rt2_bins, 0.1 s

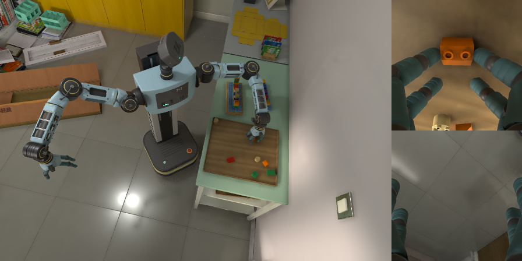R 216 -671 228, 0 0 -100, 0 100 0, 112, tips 19 -66 131, 19 66 131, -19 66 131, -19 -66 131. L 466 414 28, 12 -3 -99, 23 97 -1, 31, tips 19 24 130, 19 -24 131, -19 -24 130, -19 24 131. Base. Camera 844 -306 1358, -40 27 -88, 47 88 5

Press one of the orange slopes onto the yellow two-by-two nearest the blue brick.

0 128 128 128 128 128 128 0 128 128 128 128 128 128 128 128 128 128 128 128 128 128 128 128 128 128 200 128 128 128 128 130 128 128 129 128 128 126 128 128 128 128
